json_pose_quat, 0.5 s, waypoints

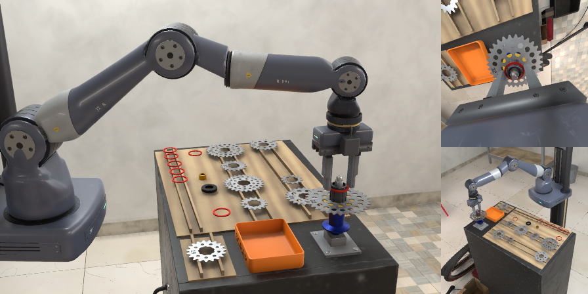R 709 -37 148, 0 0 -100, 97 25 0, 42. Base. Camera 508 -1065 624, -4 93 -36, 100 4 -1
{"arm": {"position": [0.709, -0.037, 0.148], "rotation": [0.002, -0.611, -0.792, 0.000], "gripper": 0.042}, "base": [0.000, 0.000, 0.000]}

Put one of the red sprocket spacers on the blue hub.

{"arm": {"position": [0.709, -0.037, 0.136], "rotation": [0.000, -0.614, -0.789, 0.003], "gripper": 0.032}}
